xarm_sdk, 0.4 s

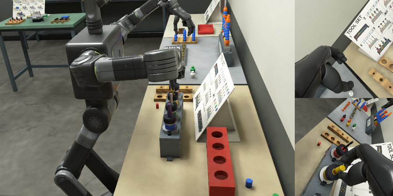R 302 53 211, 0 3 -100, 1 100 3, 7, tips 14 34 124, 24 57 125, 7 54 125, -10 43 56, -22 42 51. L 332 449 342, 0 0 -100, -94 34 0, 57, tips 15 -11 124, 24 -83 126, 6 -83 125, -10 -40 66, -22 -40 59. Base. Camera 410 -1243 832, -16 87 -46, 99 14 -7
right.set_servo_cartesian([301.6, 52.8, 211.1, 178.0, 0.1, 179.2])
right.set_gripper_position(62)
right.move_thumb(14.3, 33.5, 123.7)
right.move_index(23.7, 56.9, 125.2)
right.move_middle(6.9, 54.0, 124.8)
right.move_ring(-10.2, 43.1, 55.8)
right.move_little(-21.9, 41.7, 50.7)
left.set_servo_cartesian([332.0, 449.5, 342.2, -180.0, 0.0, -109.8])
left.set_gripper_position(503)
left.move_thumb(15.3, -11.1, 124.5)
left.move_index(23.5, -82.9, 126.0)
left.move_middle(6.2, -82.8, 125.0)
left.move_ring(-9.7, -39.9, 65.9)
left.move_little(-21.8, -39.6, 59.1)
base.move(0.0, 0.0, 0.0)

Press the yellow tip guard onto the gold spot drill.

right.set_servo_cartesian([300.5, 52.1, 209.2, 178.3, -0.2, 179.3])
right.set_gripper_position(48)
right.move_thumb(14.3, 32.8, 124.2)
right.move_index(23.8, 56.9, 125.2)
right.move_middle(6.8, 54.0, 124.8)
right.move_ring(-10.6, 42.6, 55.5)
right.move_little(-21.5, 41.7, 50.6)
left.set_servo_cartesian([332.2, 449.5, 342.1, -180.0, 0.0, -109.8])
left.set_gripper_position(504)
left.move_thumb(15.3, -10.5, 124.1)
left.move_index(23.5, -83.4, 125.9)
left.move_ring(-9.7, -39.8, 65.9)
left.move_little(-21.7, -39.6, 59.1)
base.move(0.0, -0.2, 0.0)
